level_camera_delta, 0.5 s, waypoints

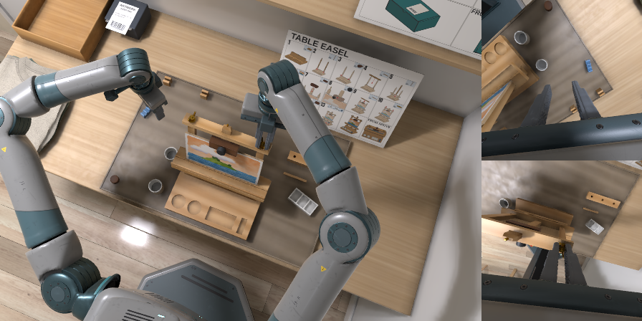R 57 1101 369, -8 98 -20, 97 3 -24, 12. L -252 1219 512, 0 100 0, -65 0 76, 44. Camera 1455, 0 96 28, 100 0 0

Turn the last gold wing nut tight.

R500501501500501499532 L500500500
